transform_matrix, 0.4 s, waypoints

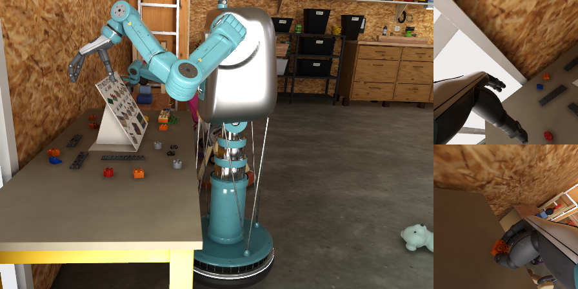R 519 -533 790, 0 0 -100, 43 -90 0, 26, tips 15 27 124, 21 67 125, 4 68 125. L 501 328 1041, 0 0 -100, -100 -8 0, 96, tips 15 12 123, 21 -106 124, 4 -106 125. Base. Camera 222 1543 1223, -10 -95 -31, -100 9 5
right matrix: 0.905 0.425 -0.003 0.519 0.425 -0.905 0.001 -0.533 -0.003 -0.003 -1.000 0.790; gripper: 0.026; thumb: 0.015 0.027 0.124; index: 0.021 0.067 0.125; middle: 0.004 0.068 0.125
left matrix: 0.081 -0.997 0.002 0.501 -0.997 -0.081 0.003 0.328 -0.003 -0.003 -1.000 1.041; gripper: 0.096; thumb: 0.015 0.012 0.123; index: 0.021 -0.106 0.124; middle: 0.004 -0.106 0.125
base: 0.000 0.000 0.000

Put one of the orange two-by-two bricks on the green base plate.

right matrix: 0.681 0.732 0.005 0.479 0.732 -0.681 0.001 -0.524 0.004 0.002 -1.000 0.793; gripper: 0.011; thumb: 0.017 0.047 0.118; index: 0.020 0.053 0.121; middle: 0.004 0.061 0.123
